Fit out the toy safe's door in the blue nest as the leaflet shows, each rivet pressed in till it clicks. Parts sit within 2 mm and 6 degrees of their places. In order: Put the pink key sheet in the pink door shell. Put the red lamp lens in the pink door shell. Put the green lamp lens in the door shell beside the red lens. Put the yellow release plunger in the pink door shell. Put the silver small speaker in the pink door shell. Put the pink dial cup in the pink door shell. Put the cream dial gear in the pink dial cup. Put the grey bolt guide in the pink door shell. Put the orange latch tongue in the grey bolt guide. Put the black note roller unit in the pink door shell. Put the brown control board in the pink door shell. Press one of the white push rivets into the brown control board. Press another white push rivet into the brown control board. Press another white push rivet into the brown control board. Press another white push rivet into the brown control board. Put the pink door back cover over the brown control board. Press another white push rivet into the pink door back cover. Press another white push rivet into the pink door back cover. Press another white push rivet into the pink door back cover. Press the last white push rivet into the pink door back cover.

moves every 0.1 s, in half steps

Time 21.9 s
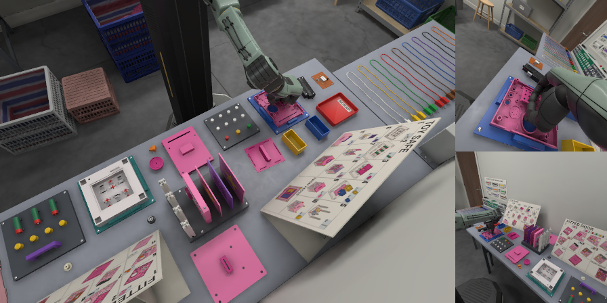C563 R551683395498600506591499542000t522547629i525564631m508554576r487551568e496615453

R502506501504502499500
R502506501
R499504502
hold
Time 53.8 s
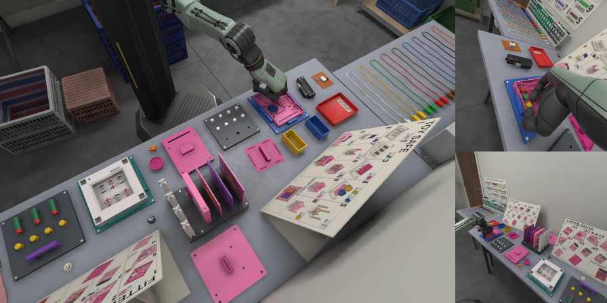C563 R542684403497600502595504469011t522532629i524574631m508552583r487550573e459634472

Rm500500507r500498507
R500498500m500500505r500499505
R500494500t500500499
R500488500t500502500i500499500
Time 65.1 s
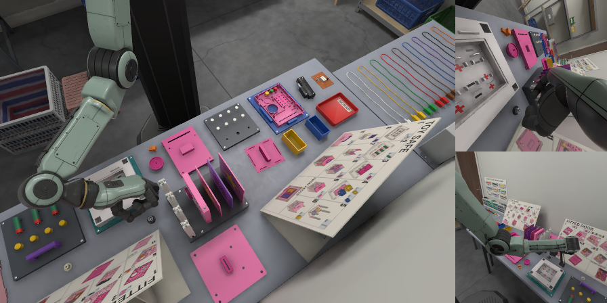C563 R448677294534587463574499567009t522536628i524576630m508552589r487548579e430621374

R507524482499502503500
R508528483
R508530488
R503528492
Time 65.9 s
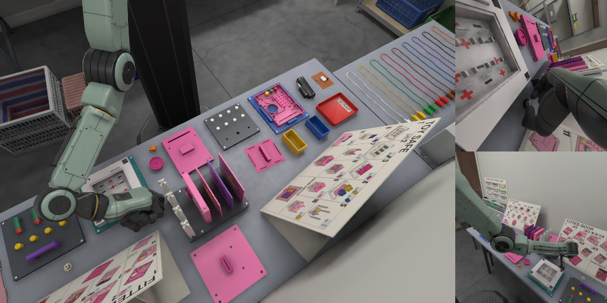C563 R449687290533587463575500566009t522536628i524576630m508552589r487548579e430618369

hold
hold
Rt500503500i500497500
Rt500505500i500495500
hold
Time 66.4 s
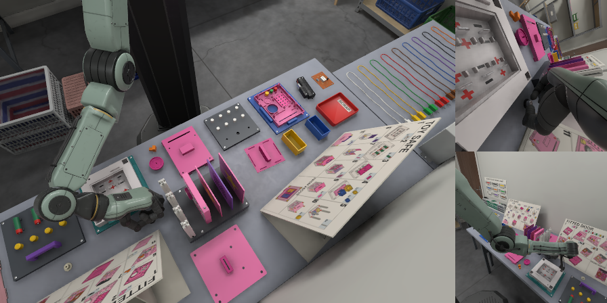C563 R449687290533587463575501566004t522539628i524573631m508552589r487548579e430618369

Ri501495500
Ri501495500
Ri501495500
Rt500499500i500499500
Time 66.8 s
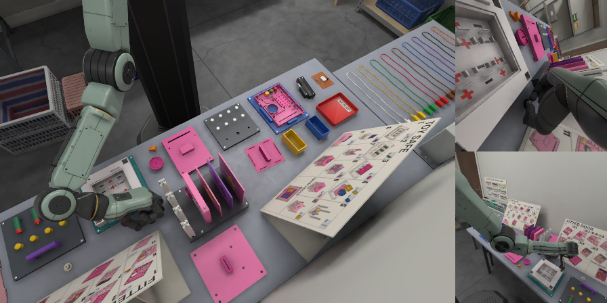C563 R449687290533587462575501566001t522540629i525568631m508552589r487548579e430618369

Rt500502498i500498498m500500499r500500499
Rm500500497r500500497
Rt500504499i500496499m500500496r500500496
Rt501505499i501496499m500500496
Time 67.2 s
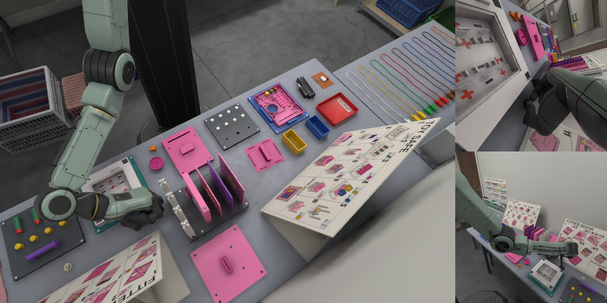C563 R449687290533587463575501566001t522540628i524568631m508552586r487548576e430618369

Rm500500496r500500497
Rt501507498i501495498m500500496r500500497
Rt501505498m500500496r500500497
Ri501496498m500500496r500501497
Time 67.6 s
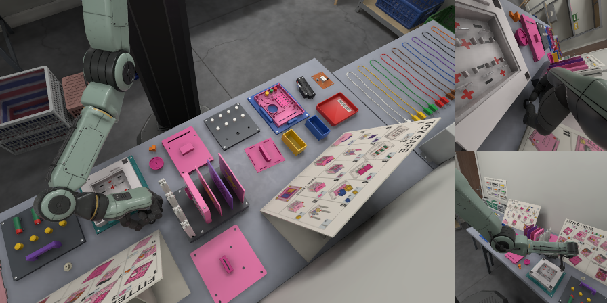C563 R449687290533587463575501566000t522541629i525568631m508552581r487548572e430618369

R500496500t501505498i501495498m500500497r500501497
R500486500t501506497i501494497m500501497r500501497
R498468505499502498500t501504498i500496498r500501498
R493450514497502497500i500497498m500501500r500501499
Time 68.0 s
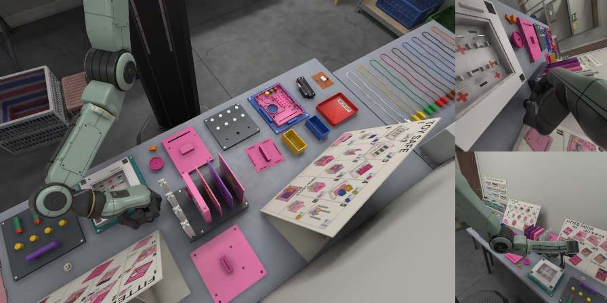C563 R449682291533586462575500566001t522541629i524568631m508553577r487550569e430619371

R487446530492504493500r500501501
R480450548488506488500i501496498
R479456560485508487500t500506498i501495498r500501500
R501462572487506490500t500506497i501494497m500500499r500501498
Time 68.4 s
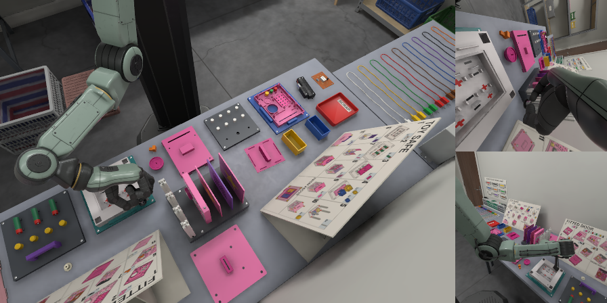C563 R445670301537580452579501562001t522541629i525568631m508553578r487551570e430626385

R530470581492502493500t501507497m500500498
R553478579i501493497
R571486571502496499500
R578490566503494501500
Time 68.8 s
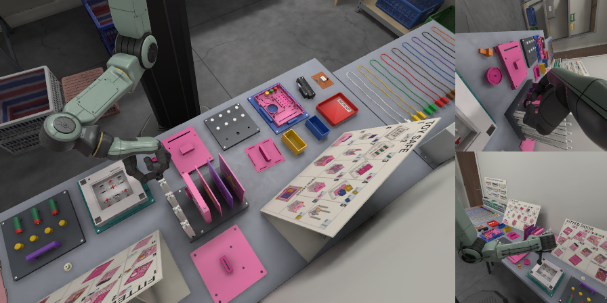C563 R458666318538578451578501562001t522541629i524568631m508553576r487552568e437633403

R579490563505494502500
R581490564505494502500
R581492564505494502500
R581492564505496502500
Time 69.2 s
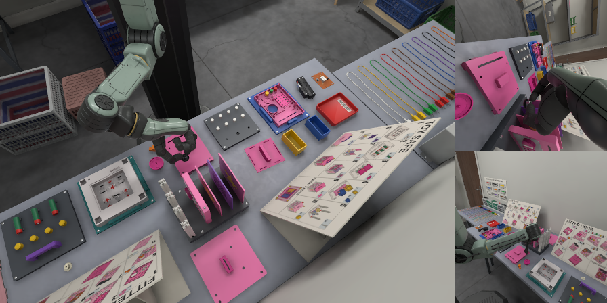C563 R476664332537581455576502565001t522541629i524568631m508553576r487552568e442634416

R581490563505496502500
R581490563504494500500
R581490564506494499500
R581490564505494502500
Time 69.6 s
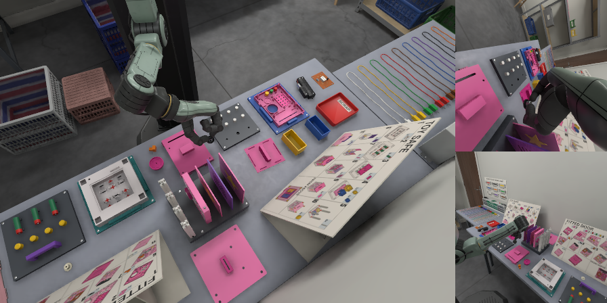C563 R495662346536584459574501567001t522541629i524568631m508553576r487552568e443635426

R580492565505494502500
R579496568504494500500
R577500569504494500500
R574504572504492500500
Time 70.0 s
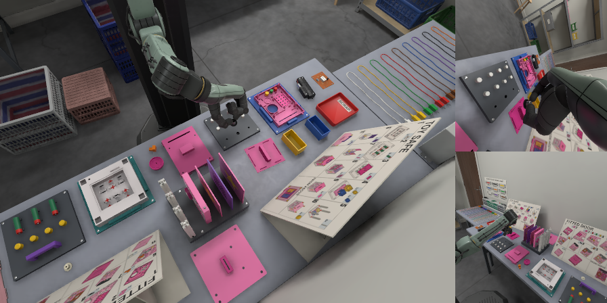C563 R512661360535586463571501570001t522541629i524568631m508553576r487552568e440634431

R570510574504492498500
R565516576504492498500
R562522580502492499500
R562526580501492497500
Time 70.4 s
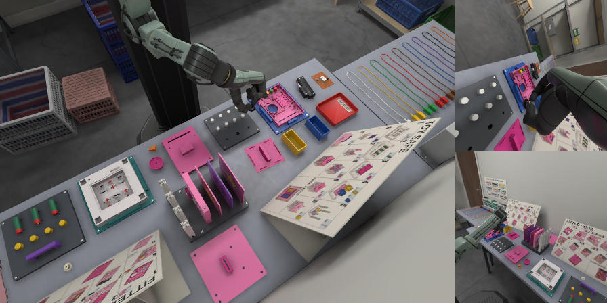C563 R527665377536587466568501574001t522541629i524568631m508553576r487552568e435634434

R560528580501492497500
R557530579502492499500
R556532576504492498500
R547536560503492497500
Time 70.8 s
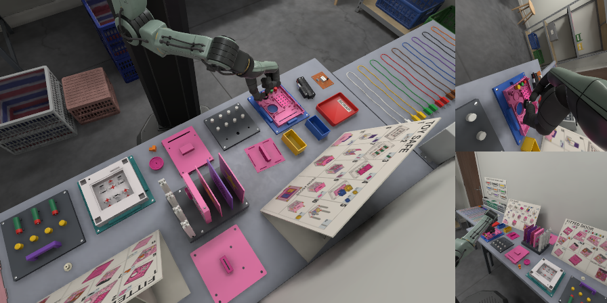C563 R540672394537587468564501577001t522541629i524568631m508553576r487552568e432634432

R533540544501494497500
R518534525
R506524508
R501514502t500506497i501494496m500501499
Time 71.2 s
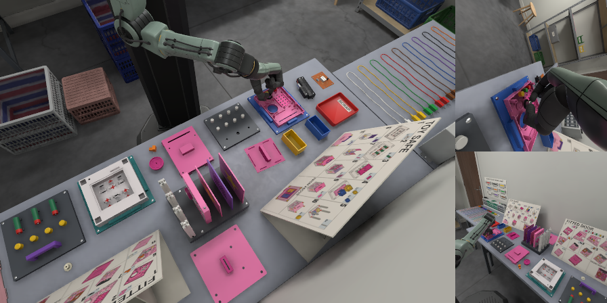C563 R543679398538587469562500578001t522541629i524568631m508553576r487552568e431634431

R500506500t501504498i501496497m500501500
Ri501497498m500500502r500499501
Rt501504498m500499503r500499502
Rm500499503
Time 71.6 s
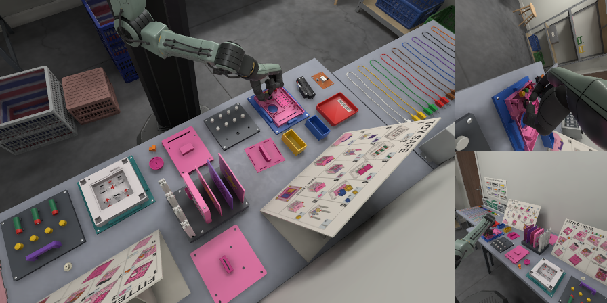C563 R543679398539587469562500578001t523541629i525568631m508553578r487551569e431634431

R497504499r500500502
R497508499498498501500
R497510499
R499512498
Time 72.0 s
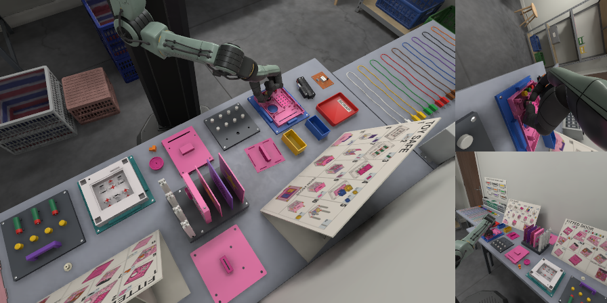C563 R543681398539587469561501579001t523541629i525568631m508553579r487551571e431634431

R500512500
R500508500
R500506500
R500506500
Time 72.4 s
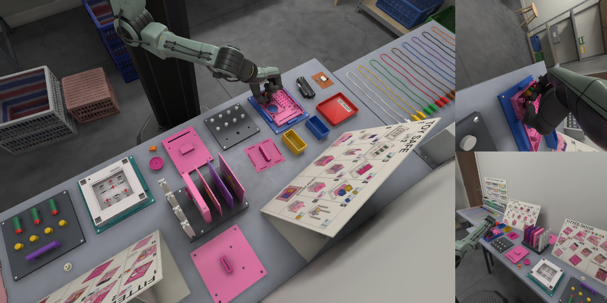C563 R543683398539587469561501579001t522541629i525568631m508553579r487551571e431634431

hold
Rm500500501
Rt501504498i501496498
Rt501505498i501495498m500500499r500500499
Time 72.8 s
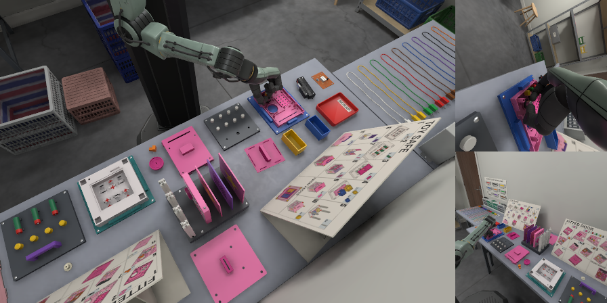C563 R543683398539587469561501579001t522541629i525568631m508553580r487551571e431634431

Rt501504498
Rt500502499i500498499m500500499
Rt500499500i500501500m500500501r500500501
Rr500500501
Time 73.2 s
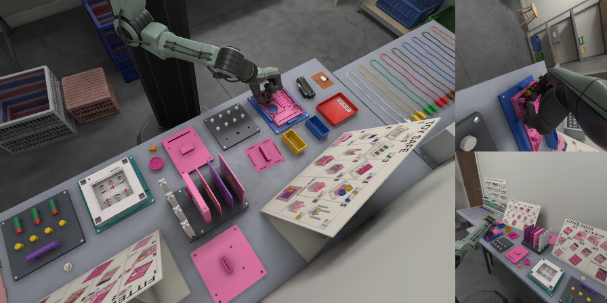C563 R543683398539587469561501579001t522540629i525569631m508553579r487551570e431634431

Rt500499500i500501500
Rt500498500i500502500
Rt500497500i499504500
Rt500497500i499506500
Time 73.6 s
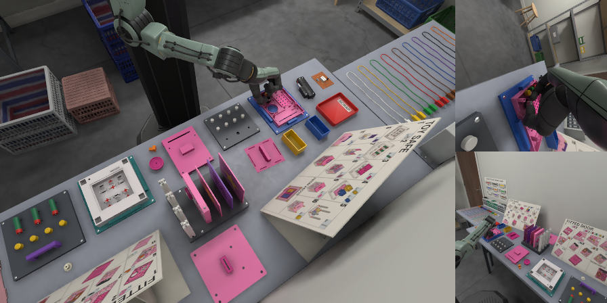C563 R543683398539587469561501579005t522538629i524571631m508553580r487551571e431634431

Rt500499500
Ri500504500
hold
R500498500
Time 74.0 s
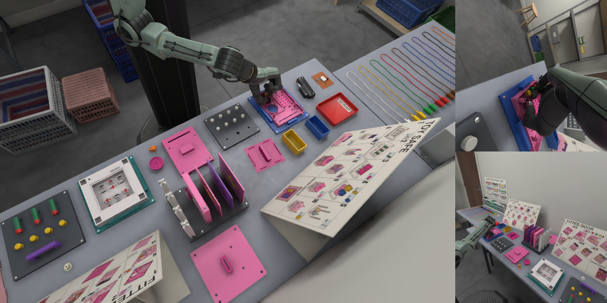C563 R543683398539587469561501579008t522537629i524576631m508553580r487551571e431634431

R500494500i500500501
R500490500m500500502r500499502
R500484500i500499500m500499506r500498505
R500478500m500500507r500499506
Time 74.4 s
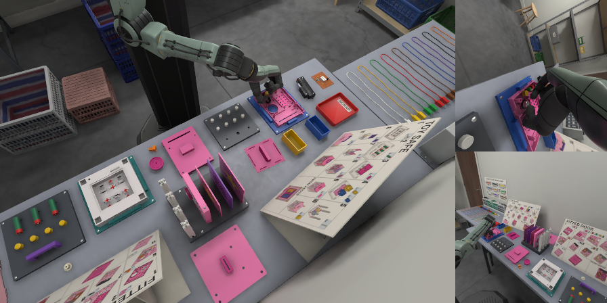C563 R543680398539587469561501579007t522537629i524575631m508552584r487549574e431634431

R500472500m500500506r500499506
R500470500m499500504
R500470500
R502482499r500500501
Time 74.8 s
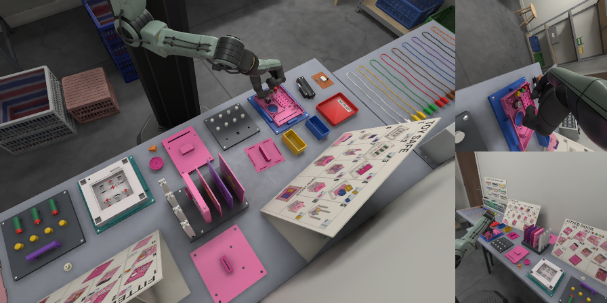C563 R543674398539587469561501579007t522537629i524575631m508552589r487549579e431634431

Rm500500501
R500500500
hold
R497500499t500499500i499502500
R492500488500504500500t500495500i499505499
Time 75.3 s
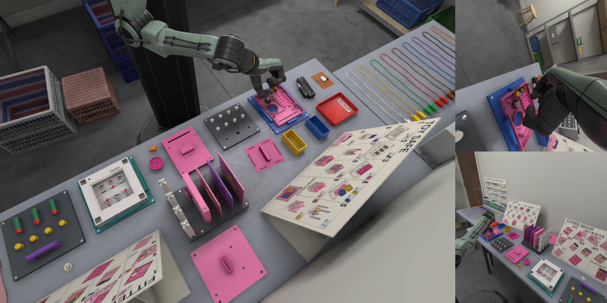C563 R543674398539587469561501579007t522537629i524575631m508552590r487549579e432634431

R483500472502512504500t500491501i498508499
R471500456504520505500t501490501i499510500
R463500442505526506500t500489501i499511501
R457500434506530508500t499491503i498509504
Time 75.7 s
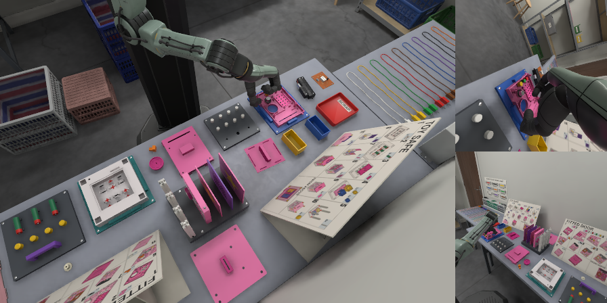C563 R536674389532589467572500570024t522526630i522587631m508552590r487549579e431634433

R454500426508532507500
R452500423508534507500
R450500422508534507500
R450500422508534507500
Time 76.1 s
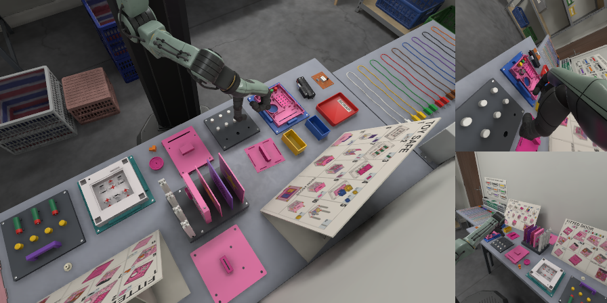C563 R525674372519593467587500550033t521521632i521592634m508552590r487549579e434634435

R450500422508534507500
R450500424509534505500
R448500427509534505500
R441500432509534505500
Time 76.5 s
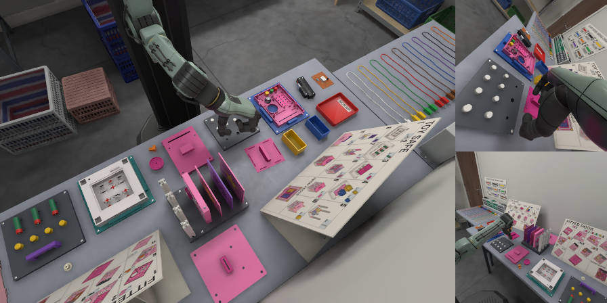C563 R513674356508595471597499526033t521520632i521592634m508552590r487549579e438634433

R435500439509534505500
R429500449511534504500
R424500457510534502500
R418500464510534502500
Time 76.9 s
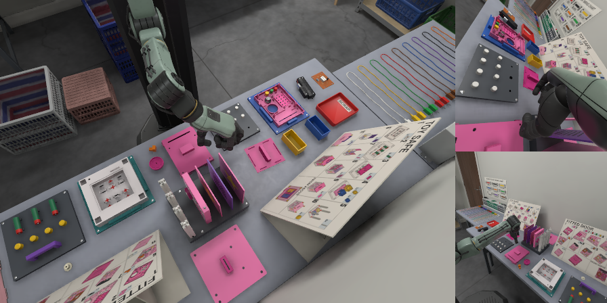C563 R496674344501598478600499500033t521520632i521592634m508552590r487549579e441634432

R413500471510534502500
R411500472510534502500
R409500473511534500500
R410500475511534500500
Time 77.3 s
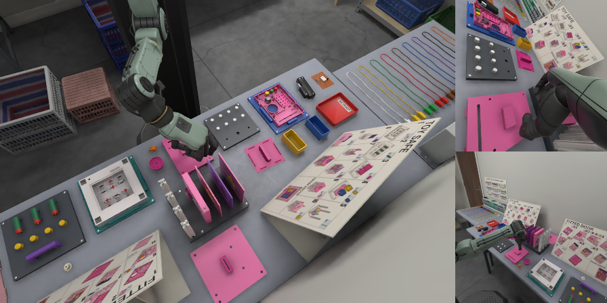C563 R476674339498599487597499474033t521520632i521592634m508552590r487549579e443634433

R410502475511534500500
R407502474511534500500
R409500473510534498500
R420502477508530499500
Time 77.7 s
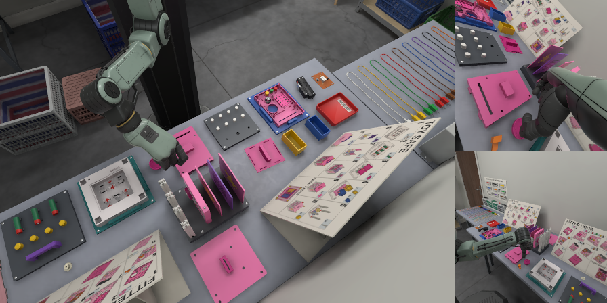C563 R456674334499600496587499450033t521520632i521592634m508552590r487549579e445635429

R433504482506524499500
R456510489504516500500
R475514494503508501500
R490512498
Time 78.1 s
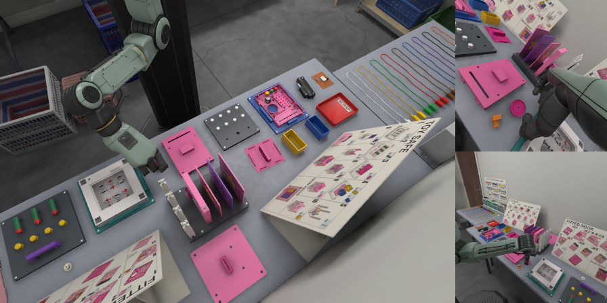C563 R445676332500600500579500439033t521520632i521592634m508552590r487549579e444635426

hold
hold
hold
R504506505500502500500
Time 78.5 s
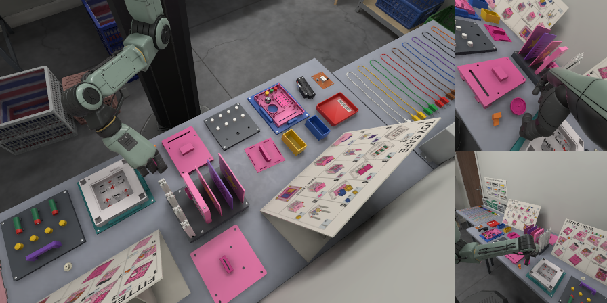C563 R445677331499600500579500439033t521520632i521592634m508552590r487549579e444635426

R508516512
R508526514
R508530512
R505530506502502499500
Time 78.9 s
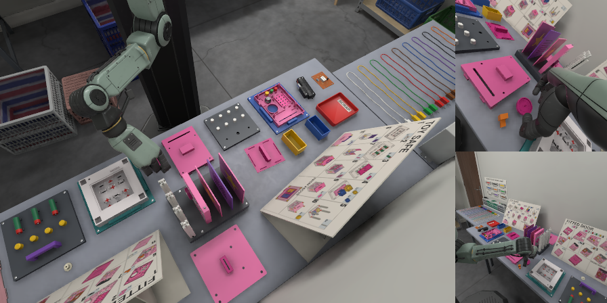C563 R446682334500600500579500438033t521520632i521592634m508552590r487549579e445635430

R502526504
R500520500
R500514500
R500506500
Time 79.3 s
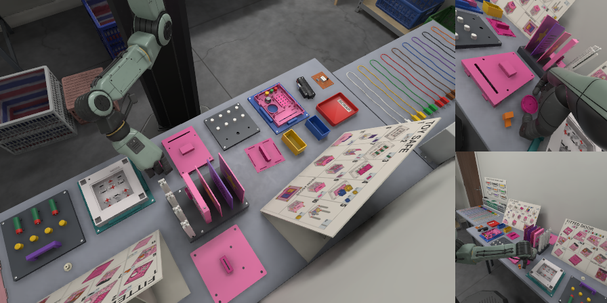C563 R447687334500600501578501438033t521520632i521592634m508552590r487549579e446635431

hold
hold
Rt501504496i501497496
Rt501505496i501495496
hold
